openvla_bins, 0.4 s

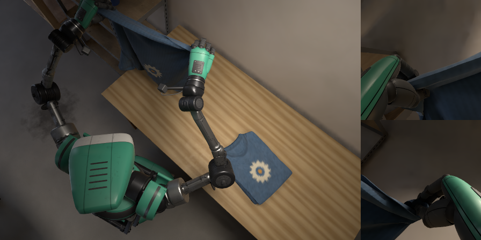R 66 -257 757, 19 -64 74, 11 -74 -67, 0, tips 17 49 120, 21 62 127, 4 57 126, -12 49 122, -28 52 109. L -262 -423 812, 58 -45 67, -33 62 71, 0, tips 17 -39 125, 22 -52 126, 4 -47 125, -12 -47 122, -28 -49 109. Base. Camera 2077, 0 -31 -95

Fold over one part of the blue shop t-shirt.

128 128 128 128 128 128 0 128 128 128 128 128 128 128 128 128 128 128 128 128 128 128 128 128 128 128 128 128 0 128 128 128 128 128 128 128 128 128 128 128 128 128 128 128 128 128 128
